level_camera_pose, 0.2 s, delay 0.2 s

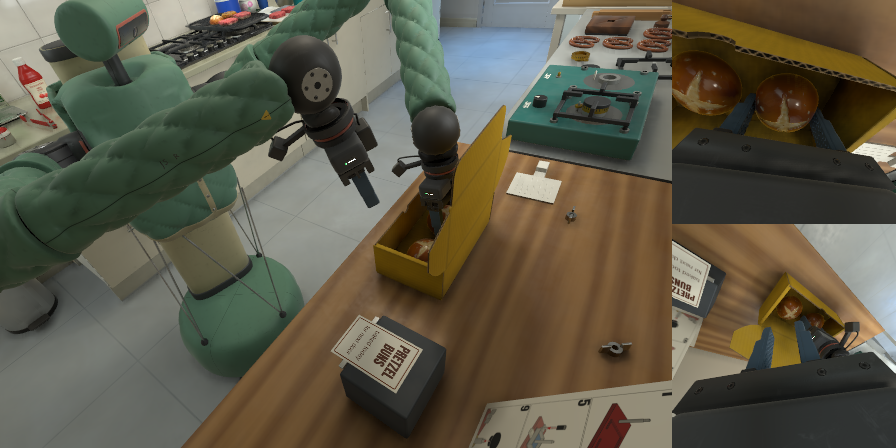R -3 354 469, 28 96 10, -24 -3 97, 30. L 161 548 591, 14 98 -10, 59 0 81, 73. Base. Camera 1402, -10 66 75, 99 15 0
R499588367528596510476497597030 L540637398514598490559500581073 B500500500

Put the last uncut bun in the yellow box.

R510586357526595519447498585030 L540638398514598490559500581092
